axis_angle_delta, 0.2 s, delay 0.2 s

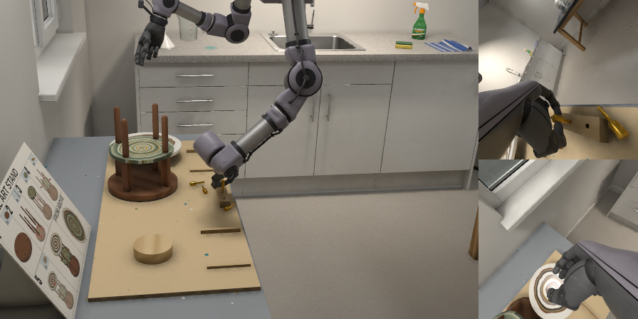R 430 -187 1144, 22 73 -65, 34 -68 -65, 27, tips 16 26 124, 22 68 126, 5 67 125, -11 40 66, -27 38 59. L 198 254 856, 19 -33 -93, 73 68 -9, 2, tips 15 -34 108, 22 -57 109, 5 -44 70, -11 -40 62, -27 -38 56. Base. Camera 405 1841 1629, -15 -91 -39, -99 15 3

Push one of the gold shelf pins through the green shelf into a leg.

right position: 0.0 0.0 0.0; gripper: 2.7; thumb: 0.0 -0.1 0.0; index: 0.0 0.0 0.0; middle: 0.0 0.0 0.0; ring: 0.0 0.0 0.0; little: 0.0 0.0 0.0
left position: 0.0 0.0 3.3; rotation: -0.99 -0.12 0.11 0.1; gripper: 0.0; thumb: 0.1 -0.7 -0.2; index: -0.1 0.7 -0.3; middle: 0.0 0.0 -0.4; ring: 0.0 -0.1 -0.4; little: 0.0 -0.1 -0.3
base: 0.0 0.0 0.0
